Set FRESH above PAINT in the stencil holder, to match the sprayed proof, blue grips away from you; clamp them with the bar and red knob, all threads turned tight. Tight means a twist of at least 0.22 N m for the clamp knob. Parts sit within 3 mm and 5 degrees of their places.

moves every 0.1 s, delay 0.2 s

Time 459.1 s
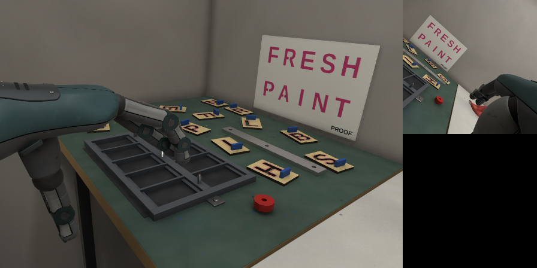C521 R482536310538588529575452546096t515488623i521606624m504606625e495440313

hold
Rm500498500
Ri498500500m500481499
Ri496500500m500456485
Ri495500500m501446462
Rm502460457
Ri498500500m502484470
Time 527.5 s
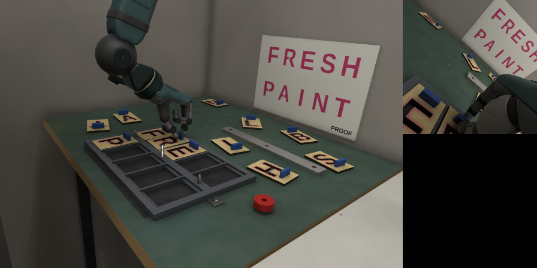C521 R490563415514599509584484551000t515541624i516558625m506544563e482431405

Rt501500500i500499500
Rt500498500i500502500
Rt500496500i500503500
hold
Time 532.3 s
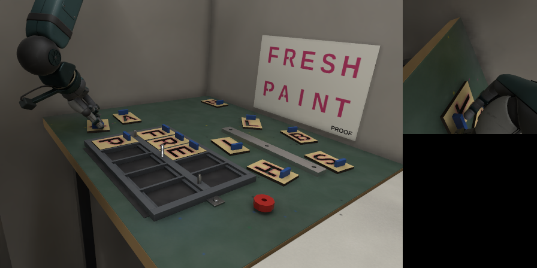C521 R437565434552584517469500595007t515531625i515564625m507543574e435441440

Rt500505500i501494500
Rt500504500i501494500
Rt500502499i500496499
Rt501506497i501492497m500500498
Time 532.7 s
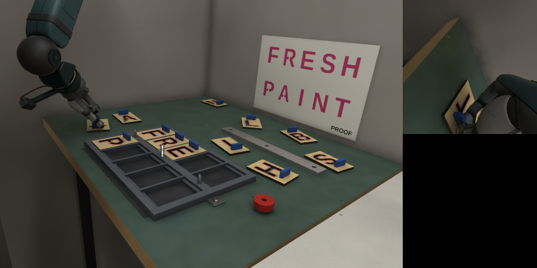C521 R437565434552584517469500595000t515538625i516558626m507543574e435441440

Rt501511496i502489496m500500497
Rt501512496i502490496m500500497
Rm500500497
R500497500m500500497
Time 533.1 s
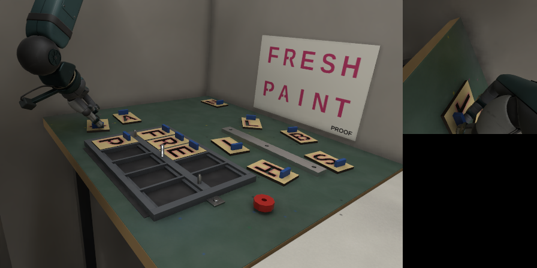C521 R437565434552584517469500595000t515538624i516555626m507544572e435441440

R500493500m500500497
R500486500
R500482500m500500497
R500486500
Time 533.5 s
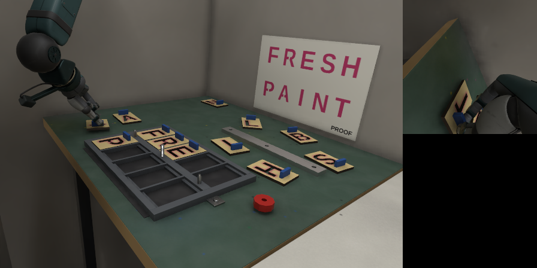C521 R437563434552584517469500595000t515539624i516556626m507544568e435440441

Rm500500497
R500499500
Rm500501497
hold
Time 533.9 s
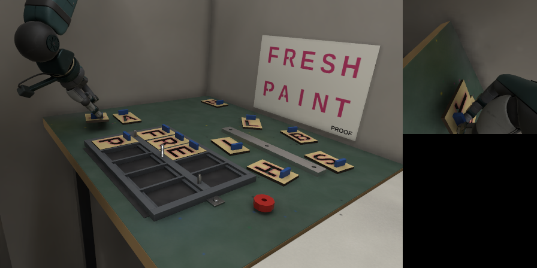C521 R437558434552584517469500595000t515539624i516556626m507544565e435435441

R503497499499504503500
R507493498498508507500
R512487496497515512500
R516483495496522516500
R519482493495528520500
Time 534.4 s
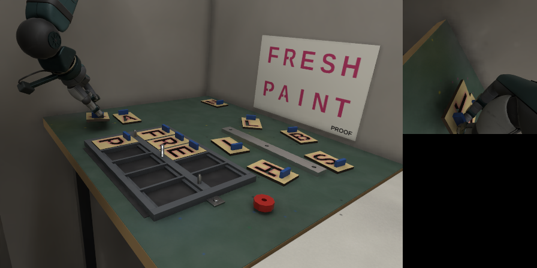C521 R438557434549586513474500597000t515539624i516556626m507545563e437432441

R521485491495531521500t502510496
R522487490495534521500
R522488489495535521500
R522488488495535520500
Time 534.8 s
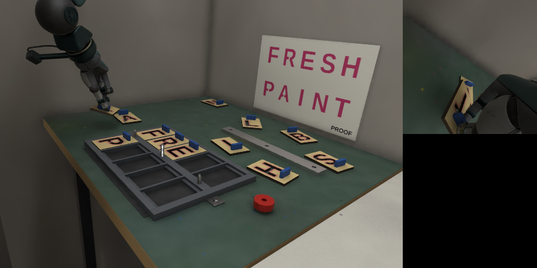C521 R444551431526596492510505599000t515539624i516556626m507545563e447416437

R522489487495535518500
R522490486495536517500
R523490486495536517500
R523491485495537516500
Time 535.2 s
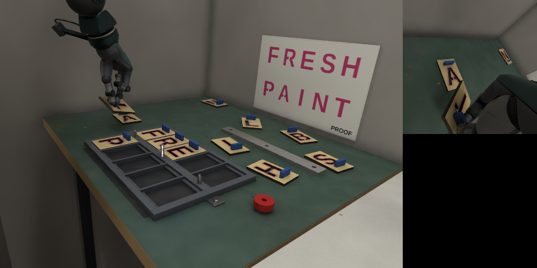C521 R451546426490598481553521582000t515539624i516556626m507545563e457403428

R523492484495537515500
R522493482494537514500
R522493482494537514500t503510497
R522493481493537513500
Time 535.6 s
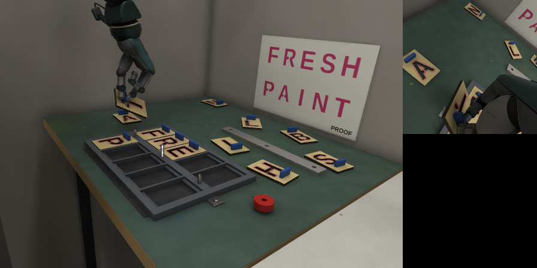C521 R459543421459590487580542544000t515539624i516556626m507545563e465395417

R522493480493537512500
R522493479492537512500
R521493478491538512500
R521492478491538511500
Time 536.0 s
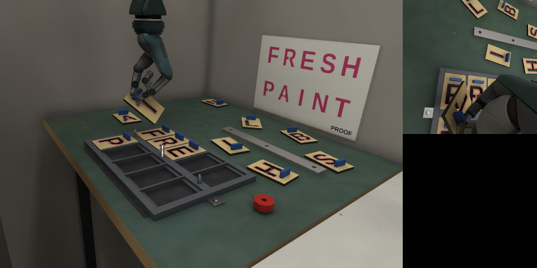C521 R468539414441581506580559494000t516539624i516556626m507545563e472392407

R519493477490537511500
R518495476489536511500
R518499475488536511500
R517503474487537510500
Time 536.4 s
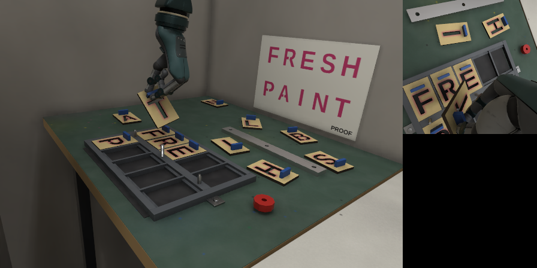C521 R477536406438573529554566448000t516539624i516556626m507545563e479391396

R516508472486536510500
R515512470485535511500
R514515469485535511500
R513517468484535512500
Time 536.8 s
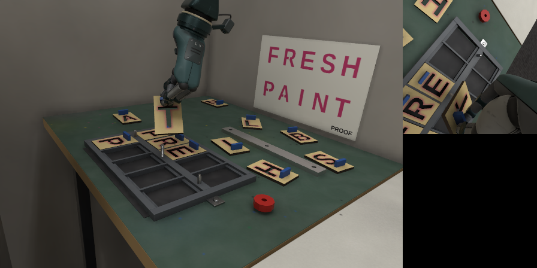C521 R485537395448572546509558419000t516539624i517556626m507545563e485396385

R511517466483534512500
R509517465482533513500
R508518464481532513500
R507524467482529512500
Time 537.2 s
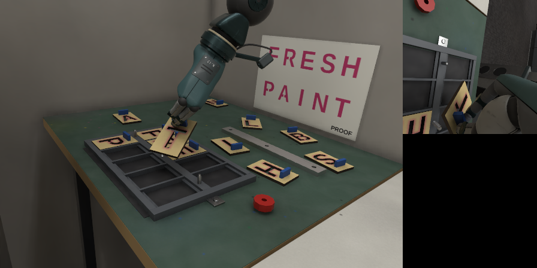C521 R492543381460576552458535416000t516539624i517556626m507545563e492408374

R505529471485524510500
R502527479489516508500
R501520488493510505500
R500511495
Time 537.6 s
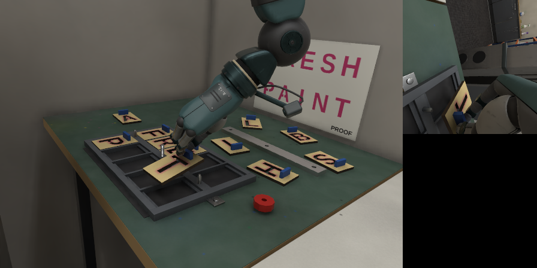C521 R496553366468583546424506436000t516539624i517556626m507545563e495425362

hold
hold
hold
hold
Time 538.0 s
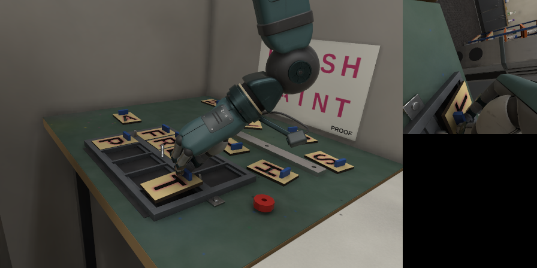C521 R496559363469584544418499443000t516539624i517556626m507545563e495434359

hold
R501500501
hold
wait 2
R500498498504497503500
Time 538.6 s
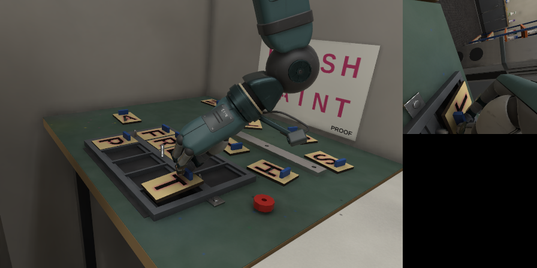C521 R496559363469584544418499443000t516539624i517556626m507545563e495433360

R500497497508495506500
R501500497507496505500
R500503498
R500505500
